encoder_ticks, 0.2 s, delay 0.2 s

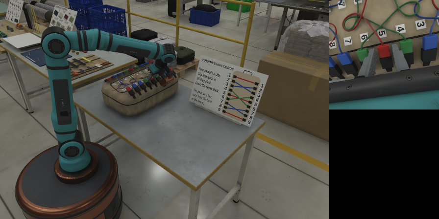R joints 4 0 107 30 90 58, 596 75 183, -23 51 -83, 92 39 -1, 33. Camera 107 -1217 884, 34 76 -56, 91 -41 0
2092,2052,3270,2386,3068,2712,33

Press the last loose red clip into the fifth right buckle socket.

2095,2050,3253,2380,3081,2718,34
